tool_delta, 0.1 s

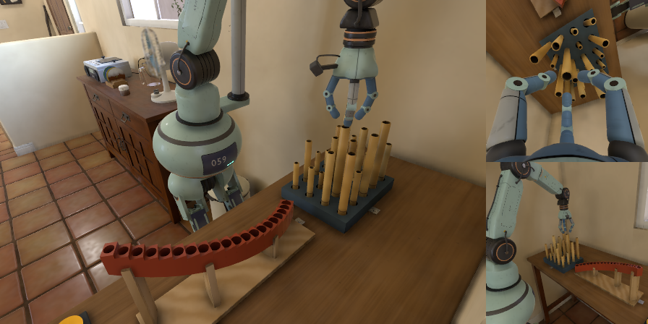R 224 254 589, -1 100 0, 28 0 96, 40, tips 0 -28 147, 24 14 146, -24 14 146. Base. Camera 520, -3 52 85, 100 7 0

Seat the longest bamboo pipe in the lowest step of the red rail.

R501500515500500500501t500500500i500500500m500500500 B500500500
